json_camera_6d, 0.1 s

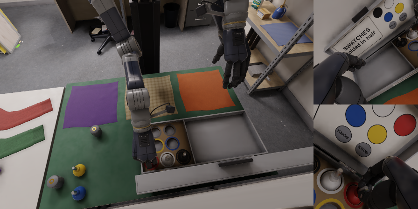R -22 202 559, 3 67 74, 15 73 -66, 3, tips 15 37 124, 24 55 125, 6 54 125, -11 43 56, -22 42 51. L 222 -111 523, 1 53 85, -14 -84 53, 96, tips 15 12 123, 21 -106 124, 4 -106 125, -13 -107 122, -28 -104 102. Base. Camera 638, -1 -54 -84
{"right": {"position": [-0.022, 0.202, 0.559], "rotation": [0.989, -0.129, 0.075, 0.146, 0.733, -0.664], "gripper": 0.003, "thumb": [0.015, 0.037, 0.124], "index": [0.024, 0.055, 0.125], "middle": [0.006, 0.054, 0.125], "ring": [-0.011, 0.043, 0.056], "little": [-0.022, 0.042, 0.051]}, "left": {"position": [0.222, -0.111, 0.523], "rotation": [-0.990, 0.123, -0.069, -0.141, -0.836, 0.530], "gripper": 0.096, "thumb": [0.015, 0.012, 0.123], "index": [0.021, -0.106, 0.124], "middle": [0.004, -0.106, 0.125], "ring": [-0.013, -0.107, 0.122], "little": [-0.028, -0.104, 0.102]}, "base": [0.000, 0.000, 0.000]}

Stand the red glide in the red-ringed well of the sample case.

{"right": {"position": [-0.022, 0.202, 0.560], "rotation": [0.989, -0.130, 0.074, 0.146, 0.734, -0.664], "gripper": 0.006, "thumb": [0.015, 0.035, 0.124], "index": [0.024, 0.057, 0.125], "middle": [0.007, 0.056, 0.125], "ring": [-0.011, 0.043, 0.055], "little": [-0.022, 0.042, 0.050]}, "left": {"position": [0.222, -0.111, 0.523], "rotation": [-0.990, 0.124, -0.068, -0.141, -0.836, 0.530], "gripper": 0.096, "thumb": [0.015, 0.012, 0.123], "index": [0.021, -0.106, 0.124], "middle": [0.004, -0.106, 0.125], "ring": [-0.013, -0.107, 0.122], "little": [-0.028, -0.104, 0.102]}, "base": [0.000, 0.000, 0.000]}
